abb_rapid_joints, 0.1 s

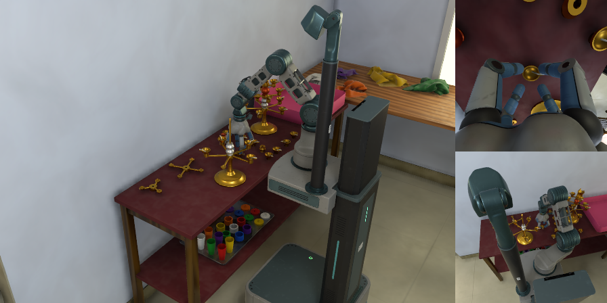R joints 66 -76 36 111 0 33 -128, 493 -94 57, 1 0 -100, -73 69 0, 46, tips 0 -33 158, 33 0 157, 0 32 157, -32 0 158. Torso joints 595. Base. Camera -709 1617 1273, 51 -69 -51, -80 -60 0
MoveAbsJ [66.4,-75.5,35.8,110.9,0.1,32.9,-127.6], vmax, fine, tool0;
g_MoveTo 46.0;
Set_thumb [0.0,-32.6,157.7];
Set_index [32.6,0.0,157.2];
Set_middle [0.0,32.4,156.9];
Set_ring [-32.4,0.0,157.7];
Set_torso [594.6];
Set_base [0.0,0.0,0.0];

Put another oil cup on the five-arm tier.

MoveAbsJ [66.2,-75.2,36.6,110.6,-0.1,32.8,-127.3], vmax, fine, tool0;
Set_thumb [0.0,-32.2,157.6];
Set_index [32.9,0.0,158.0];
Set_middle [0.0,31.8,156.9];
Set_ring [-32.3,0.0,157.7];
